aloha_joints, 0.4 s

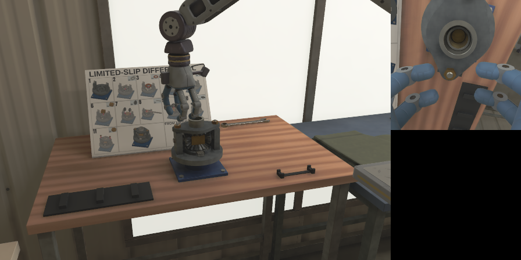R joints -51 49 73 0 58 -144, 658 534 174, 1 0 -100, -96 -26 -1, 46, tips 18 -31 132, 18 31 132, -18 31 132, -18 -30 132. Torso joints 515. Base. Camera -239 705 496, 90 -21 -37, -24 -97 -2
[-0.887, 0.861, 1.269, -0.004, 1.005, -2.518, 0.37, 0.018, -0.031, 0.132, 0.018, 0.031, 0.132, -0.018, 0.031, 0.132, -0.018, -0.030, 0.132, 0.515, 0.000, 0.000, 0.000]

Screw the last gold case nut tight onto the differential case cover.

[-0.808, 0.671, 1.561, -0.004, 0.905, -2.596, 0.54, 0.018, -0.041, 0.146, 0.018, 0.043, 0.145, -0.018, 0.043, 0.145, -0.018, -0.043, 0.145, 0.515, 0.000, 0.000, 0.000]
